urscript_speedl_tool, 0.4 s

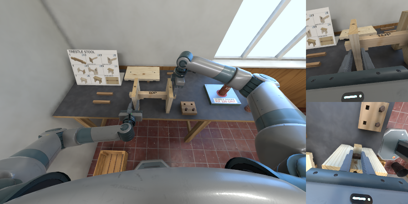R 146 559 485, -7 100 0, -2 0 -100, 29. L -125 578 418, 2 32 95, 100 -1 -2, 30. Base. Head -4 54. Camera 702, 0 81 58, 100 0 0

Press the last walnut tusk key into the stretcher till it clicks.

speedl(in_tool([0.001, 0.000, -0.006, 0.00, 0.00, 0.00]), a=5) # right
rq_move(163) # right
speedl(in_tool([0.000, 0.000, -0.007, 0.01, 0.00, 0.00]), a=5) # left
rq_move(156) # left
set_base([0.000, 0.000, 0.000])
set_head([0.00, 0.00])
